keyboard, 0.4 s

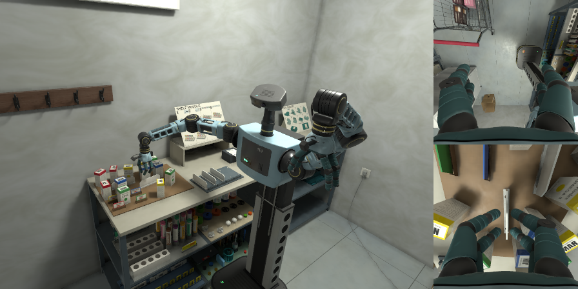R -392 849 1446, -2 100 1, -73 -2 68, 16, tips 18 -16 131, 19 16 131, -19 16 131, -19 -16 131. L 312 387 694, 0 100 0, -61 0 79, 112, tips 19 66 131, 19 -66 131, -19 -66 131, -19 66 131. Base. Camera 969, 3 40 91, 100 -6 0

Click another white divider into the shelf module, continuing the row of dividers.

R> f43 i3 j3
